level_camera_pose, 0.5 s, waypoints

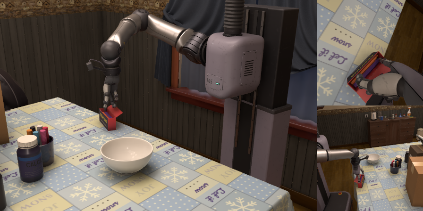R -166 450 1219, 23 77 -60, -28 64 72, 24, tips 38 43 97, 22 120 82, 4 39 99, -8 31 49. Camera 534, 0 34 94, 100 0 0
R459613555523577440472564572024t500500500i500500500m500500500r500500500

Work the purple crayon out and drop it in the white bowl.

R459615555523577440473564572024i500501499
